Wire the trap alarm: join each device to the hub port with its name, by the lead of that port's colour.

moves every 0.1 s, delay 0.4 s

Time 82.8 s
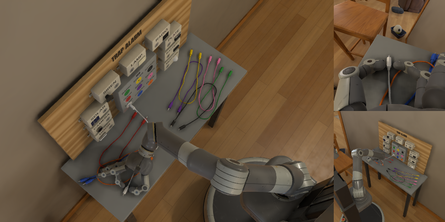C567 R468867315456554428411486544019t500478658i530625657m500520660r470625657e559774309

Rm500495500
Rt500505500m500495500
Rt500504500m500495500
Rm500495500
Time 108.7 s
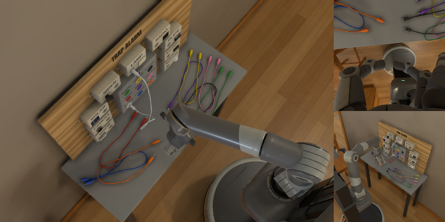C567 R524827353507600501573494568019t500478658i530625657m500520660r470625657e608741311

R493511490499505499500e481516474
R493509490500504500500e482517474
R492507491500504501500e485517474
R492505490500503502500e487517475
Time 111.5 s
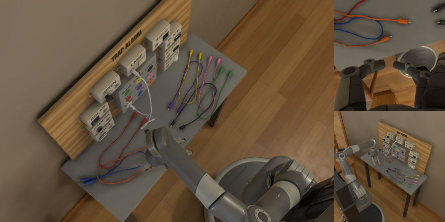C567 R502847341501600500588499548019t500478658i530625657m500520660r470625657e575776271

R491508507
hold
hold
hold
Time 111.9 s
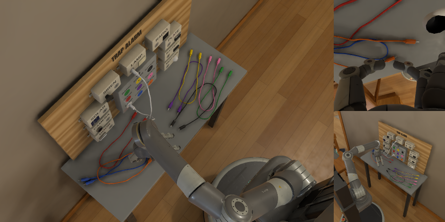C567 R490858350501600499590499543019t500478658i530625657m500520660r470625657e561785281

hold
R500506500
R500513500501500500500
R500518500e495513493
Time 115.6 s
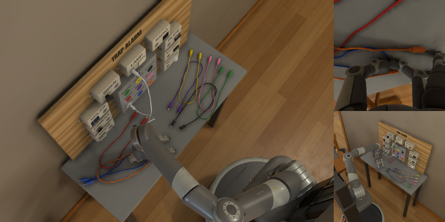C567 R489869352500600501591499541000t500488659i530616664m500507661r470616664e556793280

R499470498500499502500i500492505r500492505
R498461497503498502500i500492505r500492505
R496459491510493504500i500491504r500492505
R494461483516489506500i500494503r500494503
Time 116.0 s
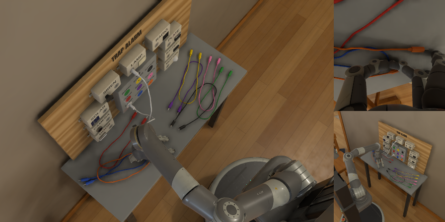C567 R489868351501600501591499541000t500488659i530610668m500507661r470611668e557792280

R492461479519487509500i500496502r500497501e529502456
R490462480519486510500i500497501e530506458
R489461484516488510500i500498501r500498501e526503469
R487459489513490509500r500497501
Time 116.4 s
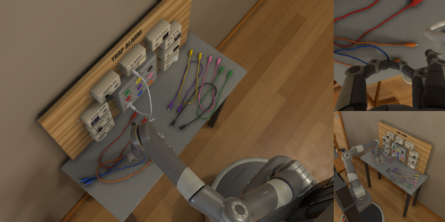C567 R487853350497600508589499546000t500488659i530599674m500507661r470601674e562786277

R485458495511491509500
R482459497510492509500
R482459498509493508500
R484458498507493507500
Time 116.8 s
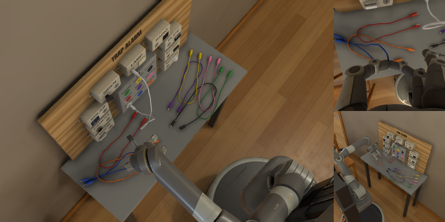C567 R483836342478593531578497562000t500488659i530595676m500507661r470598675e575786261

R488456497505494506500
R491455496504496505500
R494455494504497504500
R495455494503497503500
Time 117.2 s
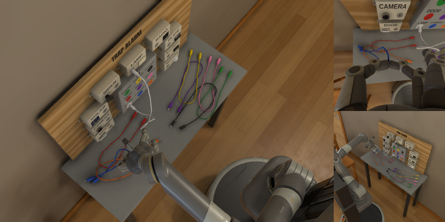C567 R475817340463583541570496571000t500488659i530595676m500507661r470595676e580784258

R497454494502498503500
R497454495501498503500
R498457495501498502500
R499461497501499501500e495491515
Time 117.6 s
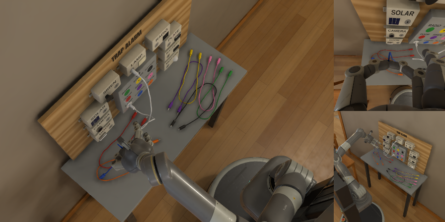C567 R471797338454577544565496576000t500488659i530595676m500507661r470595676e582779261

R500470497e495493513
R500479498
R500488500
hold
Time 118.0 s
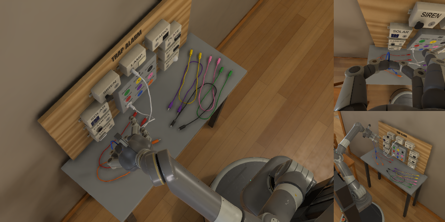C567 R469777335450575544563497577000t500488659i530595676m500507661r470595676e582773267

hold
hold
hold
hold
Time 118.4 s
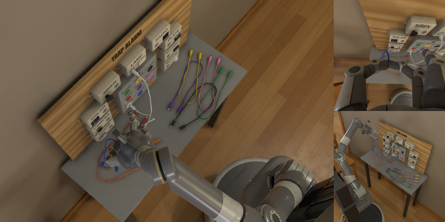C567 R469767335450574544563496578000t500488659i530595676m500507661r470595676e580770272

hold
hold
hold
hold
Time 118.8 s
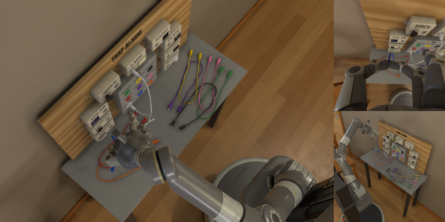C567 R469767335450574544563496578000t500488659i530595676m500507661r470595676e580770272

hold
hold
hold
hold
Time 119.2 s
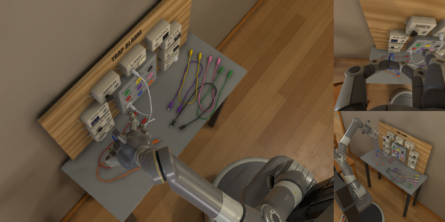C567 R469767335450574544563497578000t500488659i530595676m500507661r470595676e580770272

hold
hold
hold
hold
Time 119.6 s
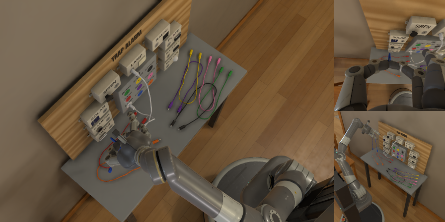C567 R469767335450574544563497578000t500488659i530595676m500507661r470595676e580770272

hold
hold
hold
hold
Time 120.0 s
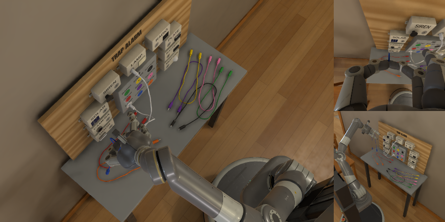C567 R469767335450574544563496578000t500488659i530595676m500507661r470595676e580770272

hold
hold
hold
hold
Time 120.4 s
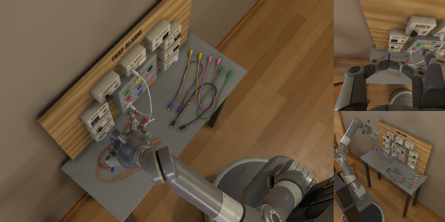C567 R469767335450574544563496578000t500488659i530595676m500507661r470595676e580770272

hold
hold
hold
hold
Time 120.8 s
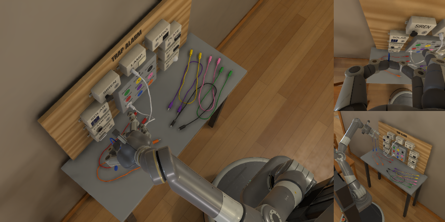C567 R469767335450574544563496578000t500488659i530595676m500507661r470595676e580770272

hold
hold
hold
hold
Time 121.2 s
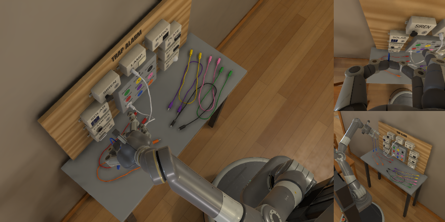C567 R469767335450574544563496578000t500488659i530595676m500507661r470595676e580770272

hold
hold
hold
hold
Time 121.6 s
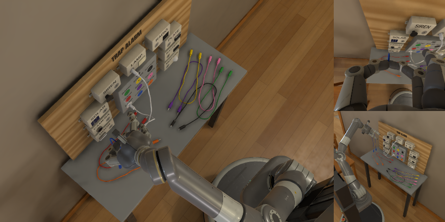C567 R469767335450574544563496578000t500488659i530595676m500507661r470595676e580770272

hold
hold
hold
hold
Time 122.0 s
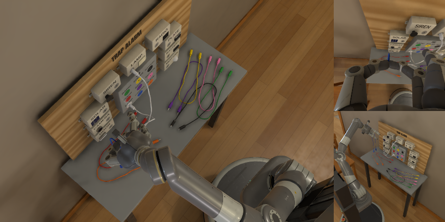C567 R469767335450574544563496578000t500488659i530595676m500507661r470595676e580770272

hold
hold
hold
hold
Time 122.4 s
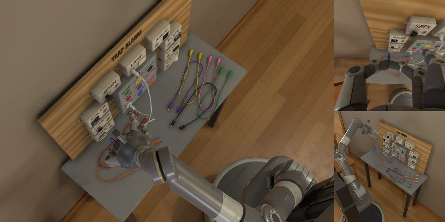C567 R469767335450574544563496578000t500488659i530595676m500507661r470595676e580770272

hold
hold
hold
hold
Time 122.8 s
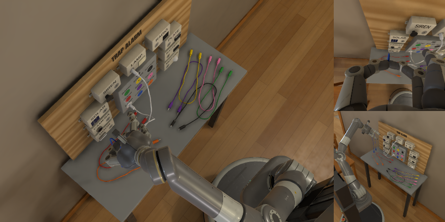C567 R469767335450574544563496578000t500488659i530595676m500507661r470595676e580770272

hold
Re496506498
Re492511497
Re491511497
R497500493
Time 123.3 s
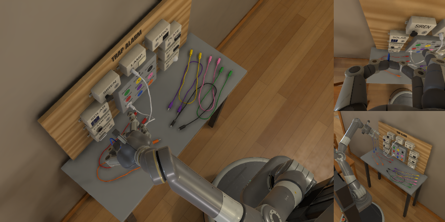C567 R469767335450574544563496578000t500488659i530595676m500507661r470595676e580770272

R494500483
R490502471
R487503464e494510496
R486506460e493512495
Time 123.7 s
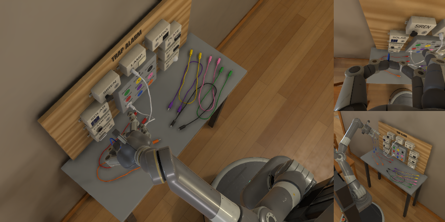C567 R469767335450574544563497578000t500488659i530595676m500507661r470595676e577774271

R485511458e494512495
R488518461e498514489
R492526467e502517481
R498534481e505524473
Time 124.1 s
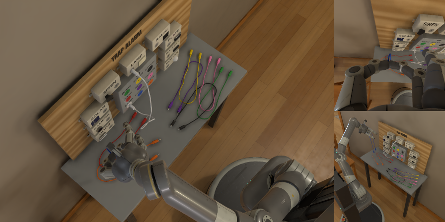C567 R465768323450574544563496578000t500488659i530595676m500507661r470595676e575776270

R504541497e509528469
R510543509e514526469
R515541514e516522472
R521533520500500500500e517516477
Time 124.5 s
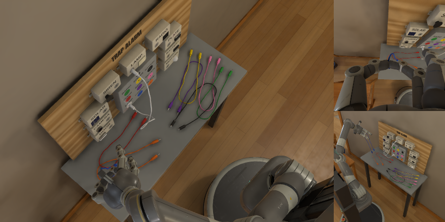C567 R460776306450574545563496577000t500488659i530595676m500507661r470595676e574783265

R527525527e515513482
R530519532e506520486
R530518532e496530489
R529521531e492533492
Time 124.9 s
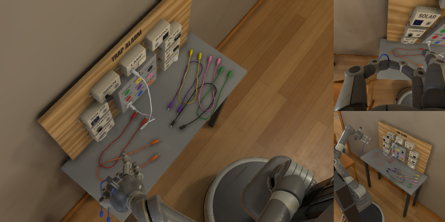C567 R464794308449574544563497578000t500488659i530595676m500507661r470595676e579794251

R528524530e494528494
R526526529e493528496
R525528528e496523496
R523531527e497521497
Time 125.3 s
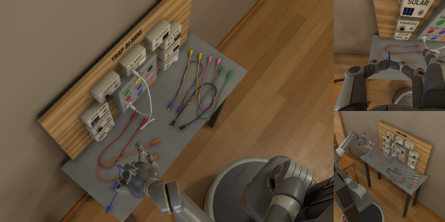C567 R476804321449574544562497578000t500488659i530595676m500507661r470595676e583803244

R523532525e494527499
R521535525e494526500
R520536524e497522499
R518537523e497520500
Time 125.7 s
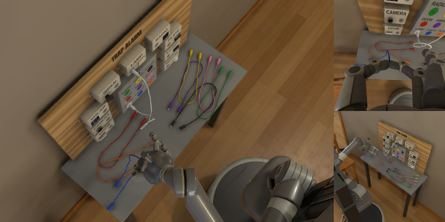C567 R487815334449574544563497578000t500488659i530595676m500507661r470595676e581815242

R516539521
R514540520
R512541519
R510541516
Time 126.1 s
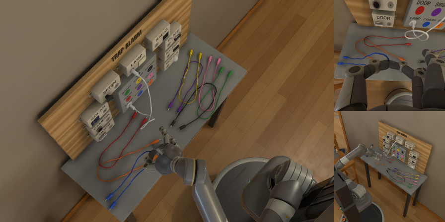C567 R497831345449574544563497578000t500488659i530595676m500507661r470595676e579826241

R508538513e497527504
R507531508
R505524505
R503514501
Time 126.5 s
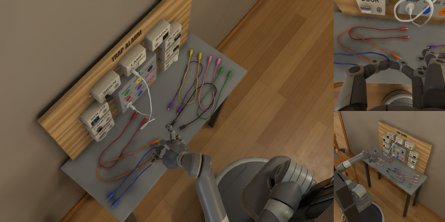C567 R503848354449574544563497578000t500488659i530595676m500507661r470595676e578835241

hold
R500505501
hold
hold
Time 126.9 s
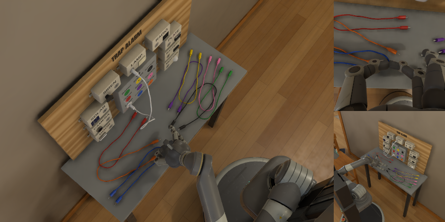C567 R506862358449574544563497578000t500488659i530595676m500507661r470596676e577845242

R500500500500500500500
hold
hold
hold
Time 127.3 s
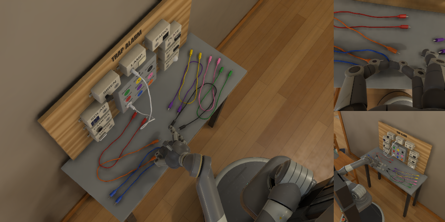C567 R506863358450574546562494578000t500488659i530595676m500507661r470596675e578847242

hold
Rm500485490
Rt500505495i500507497m500491493r500505498
Rt500496498i500517491m500503497r500512493
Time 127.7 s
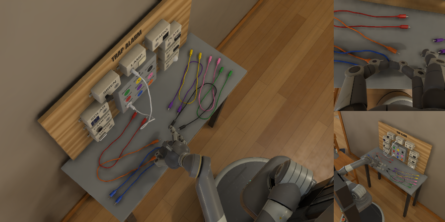C567 R506863358451574546562493578000t500488659i530595676m500507661r470595676e578847242

Rt500489501i500523486m500512499r500520488
Rt500489500m500514500r500522485
Ri500511491r500517488
Ri500507494m500505500
Rt500499500i500506494r500505496
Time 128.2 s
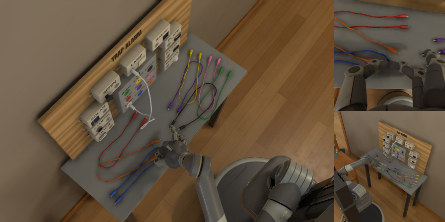C567 R506863358451574546562493578000t500488658i530602673m500507660r470600674e578847242

Ri500504496
R500501501499500501500r500501499
R501503501498500502500
R501502501
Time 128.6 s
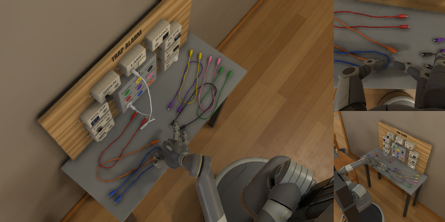C567 R506863358450574546562494578020t500478658i530621661m500520660r470623659e578847242

R500500500499500501500
hold
R500499500
R500497500
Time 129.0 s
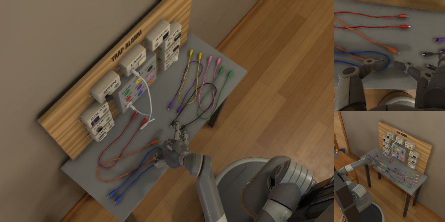C567 R506864358449574545562496578020t500477658i530624657m500521660r470625657e578847242

R500494500500500499500
R499487497498501498500
R497479492496501496500
R491473484494502493500
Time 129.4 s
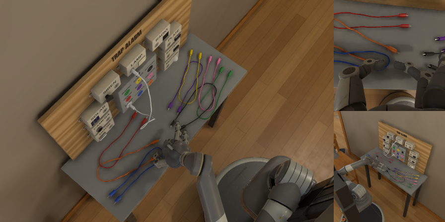C567 R506864358449574544563497578020t500477658i530624657m500521660r470625657e578846242

R483470477493504491500
R473474472493506491500e491471509
R464481469492508491500e486477514
R458490469491509491500e482481518
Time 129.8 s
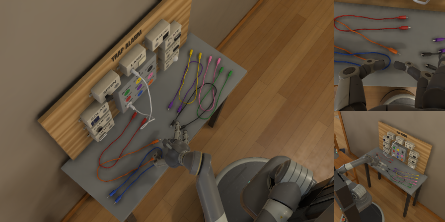C567 R505858356451577542563497578020t500477658i530624657m500521660r470625657e577838242

R455496471492509493500e478487522
R452501476492509494500e474489528
R450504481492509495500e470489535
R451507490492509496500e468493541
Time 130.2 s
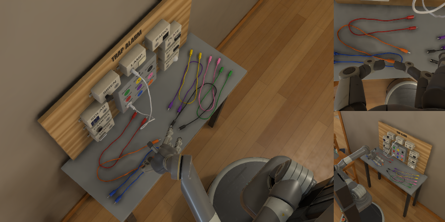C567 R494847344466587537570497572020t500477658i530625657m500521660r470625657e573825246

R453509497493509497500
R455511504494507498500
R459513509495506499500
R462515513496505500500
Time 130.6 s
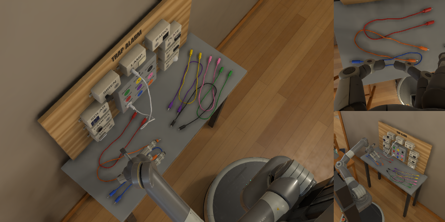C567 R474847333481593531579496561020t500477658i530625657m500521660r470625657e561819258

R467516516497503501500
R471516517498502501500
R475514516498502501500
R480512515
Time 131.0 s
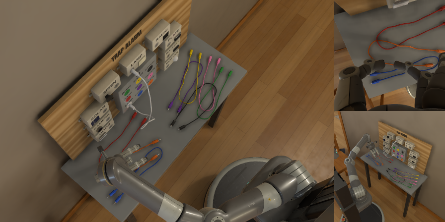C567 R455851333490596526586495550020t500477658i530625657m500521660r470625657e548817280

R487507510499500502500
R494503504
hold
hold
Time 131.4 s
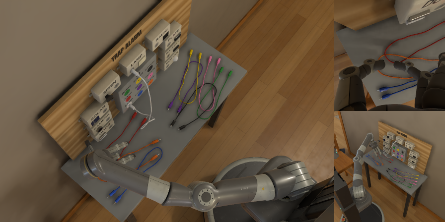C567 R442858340493597524589495545020t500477658i530625657m500521660r470625657e540817304

hold
hold
R500501500
R499506502
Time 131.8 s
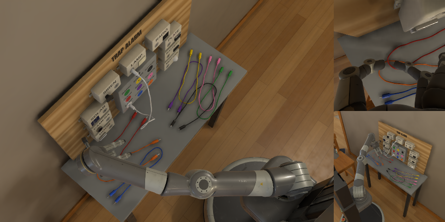C567 R439860342492597524589496545020t500477658i530625657m500521660r470625657e539817311

R499512503
R499517504499500500500
R498519504
R498516503
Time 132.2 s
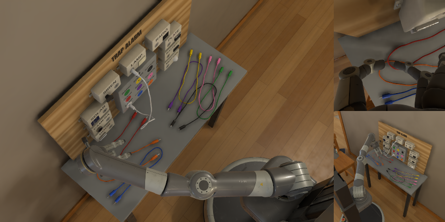C567 R439860343492597524589497545020t500477658i530625657m500521660r470625657e539817311

R499511502
R500505501
hold
hold
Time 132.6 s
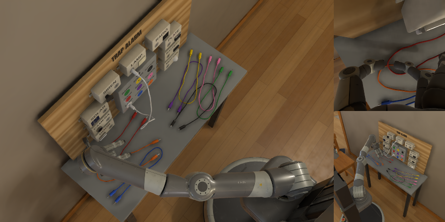C567 R438867344492597523589497545020t500477658i530625657m500521660r470625657e539820310

hold
Rt500504500m500495500
hold
Rt500504500
